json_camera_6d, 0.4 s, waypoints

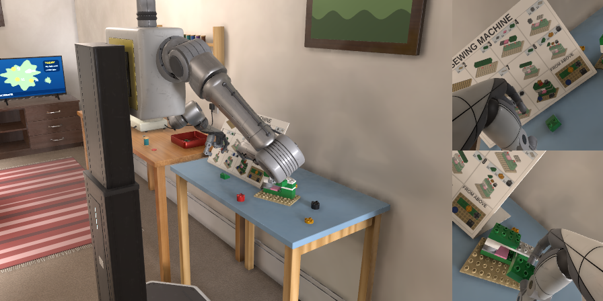R 199 119 1566, 1 95 30, 75 -21 63, 14, tips 16 30 122, 19 71 123, 7 48 68, -11 46 60. L -42 16 1817, 1 95 31, -83 18 -53, 29, tips 15 -20 122, 16 -82 123, 7 -47 80, -11 -43 71. Base. Camera 687, -1 -95 -31
{"right": {"position": [0.199, 0.119, 1.566], "rotation": [-0.663, -0.222, 0.715, 0.748, -0.206, 0.630], "gripper": 0.014, "thumb": [0.016, 0.030, 0.122], "index": [0.019, 0.071, 0.123], "middle": [0.007, 0.048, 0.068], "ring": [-0.011, 0.046, 0.060]}, "left": {"position": [-0.042, 0.016, 1.817], "rotation": [0.559, 0.254, -0.790, -0.829, 0.183, -0.528], "gripper": 0.029, "thumb": [0.015, -0.020, 0.122], "index": [0.016, -0.082, 0.123], "middle": [0.007, -0.047, 0.080], "ring": [-0.011, -0.043, 0.071]}, "base": [0.000, 0.000, 0.000]}

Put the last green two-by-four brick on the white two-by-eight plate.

{"right": {"position": [0.232, 0.077, 1.597], "rotation": [-0.781, -0.189, 0.595, 0.624, -0.245, 0.742], "gripper": 0.000, "thumb": [0.018, 0.052, 0.114], "index": [0.022, 0.051, 0.113], "middle": [0.007, 0.048, 0.068], "ring": [-0.011, 0.047, 0.060]}, "left": {"position": [-0.043, 0.016, 1.817], "rotation": [0.555, 0.251, -0.793, -0.832, 0.180, -0.525], "gripper": 0.029, "thumb": [0.014, -0.019, 0.122], "index": [0.016, -0.082, 0.123], "middle": [0.007, -0.047, 0.079], "ring": [-0.011, -0.043, 0.070]}, "base": [0.000, 0.000, 0.000]}
